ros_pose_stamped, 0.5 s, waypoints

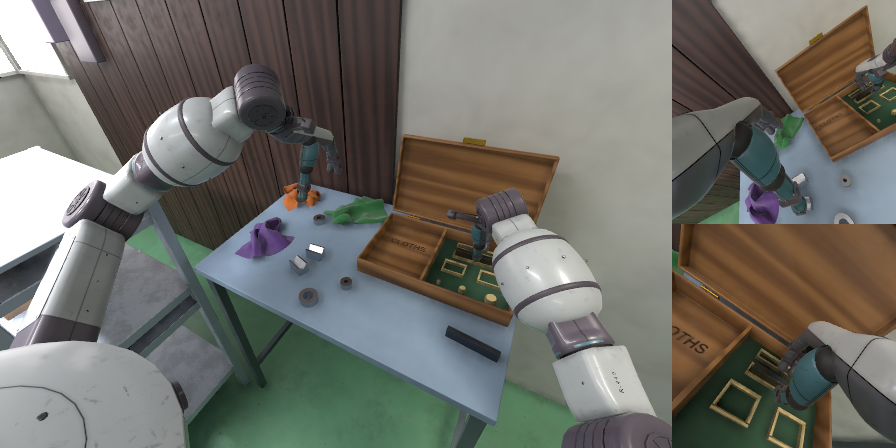R 995 -170 911, 0 0 -100, 100 5 0, 26, tips 21 35 153, 30 81 154, 6 81 155. L 765 192 1180, 0 0 -100, -100 0 0, 119, tips 22 14 152, 30 -130 154, 6 -130 154. Base. Camera 239 -205 1554, 65 45 -61, 52 -85 -8
right_pose: {position: {x: 0.9954, y: -0.1704, z: 0.9106}, orientation: {x: -0.691, y: -0.723, z: 0.000, w: 0.002}}
right_gripper: {position: 0.0263}
right_thumb: {thumb_x: 0.0213, thumb_y: 0.0346, thumb_z: 0.1531}
right_index: {index_x: 0.0297, index_y: 0.0812, index_z: 0.1543}
right_middle: {middle_x: 0.0060, middle_y: 0.0814, middle_z: 0.1548}
left_pose: {position: {x: 0.7648, y: 0.1920, z: 1.1796}, orientation: {x: 0.707, y: -0.707, z: 0.000, w: 0.000}}
left_gripper: {position: 0.1190}
left_thumb: {thumb_x: 0.0215, thumb_y: 0.0136, thumb_z: 0.1519}
left_index: {index_x: 0.0299, index_y: -0.1296, index_z: 0.1536}
left_middle: {middle_x: 0.0058, middle_y: -0.1301, middle_z: 0.1545}
base: {forward: 0.0000, left: 0.0000, turn_left: 0.000}

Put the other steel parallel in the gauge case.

right_pose: {position: {x: 0.9469, y: -0.1795, z: 0.9613}, orientation: {x: -0.700, y: -0.714, z: -0.009, w: -0.003}}
right_thumb: {thumb_x: 0.0213, thumb_y: 0.0347, thumb_z: 0.1531}
right_index: {index_x: 0.0296, index_y: 0.0811, index_z: 0.1543}
right_middle: {middle_x: 0.0060, middle_y: 0.0807, middle_z: 0.1548}
left_pose: {position: {x: 0.7645, y: 0.1921, z: 1.1797}, orientation: {x: 0.707, y: -0.707, z: 0.000, w: 0.000}}
